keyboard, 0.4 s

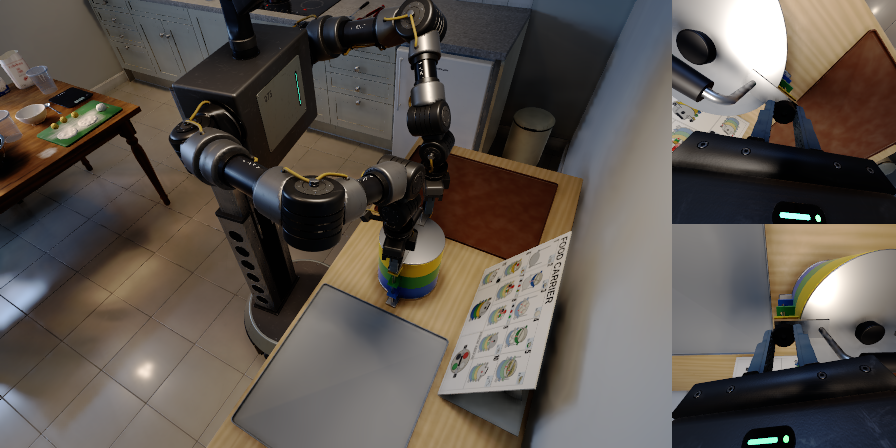R 94 807 579, 0 100 0, 32 0 95, 27. L 207 808 772, 0 100 0, 6 0 100, 27. Base. Camera 1013, -5 75 66, 100 7 0

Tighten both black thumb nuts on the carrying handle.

R> w1 z13 L> z13
